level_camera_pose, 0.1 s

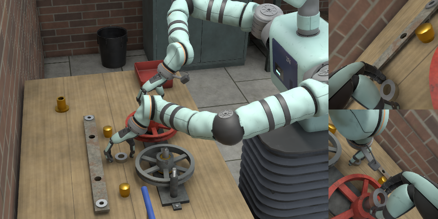R -40 857 1378, 0 100 0, -98 0 -21, 33, tips 13 16 104, 18 62 105, 3 61 105. L -134 954 1232, 0 100 0, 98 0 22, 52, tips 13 -7 104, 17 -72 105, 3 -72 105. Base. Camera 970, 0 53 85, 100 0 0
R490714594500600500402500479033t500500500i500500500m500500500 L466739558500600500598500522052t500500500i500500500m500500500 B500500500

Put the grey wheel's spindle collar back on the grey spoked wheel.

R490711594500600500402500479018t501511498i500492498m500498499 Li500499500
